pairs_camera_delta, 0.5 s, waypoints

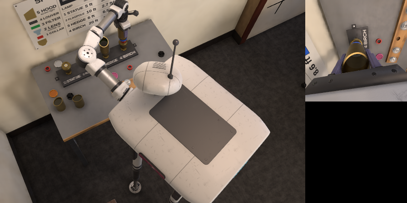R -176 -412 1851, -4 41 91, 55 77 -32, 57. Base. Camera 1719, 5 -41 -91

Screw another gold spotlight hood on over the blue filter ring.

position x=-1 y=+7 z=+14 grip=-10 | base forward=+0 left=+0 turn_left=+0.0
